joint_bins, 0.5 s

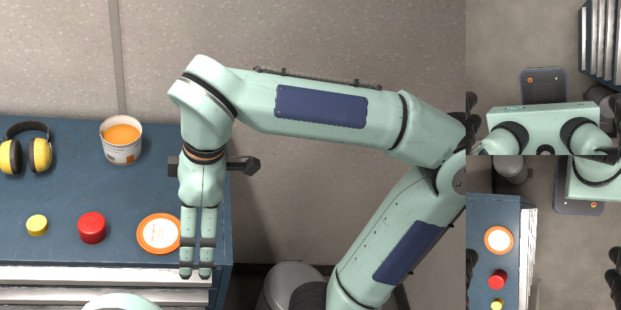R joints 17 -23 16 108 -52 115 -131, 295 -340 335, 0 0 -100, 0 100 0, 152, tips 0 -92 177, 15 90 178, -15 90 178. L joints -54 14 -3 87 -51 116 102, 368 -15 358, 0 0 -100, 0 -100 0, 152, tips 0 92 177, 15 -91 178, -15 -91 178. Torso joints 538. Camera 328 93 1000, -11 -65 -75, -99 4 12

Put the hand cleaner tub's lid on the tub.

134 131 118 141 138 100 154 237 128 137 128 128 120 128 128 120 128 128 128 128 128 128 128 128 255 128 128 128 128 128 128 128 128 128 128
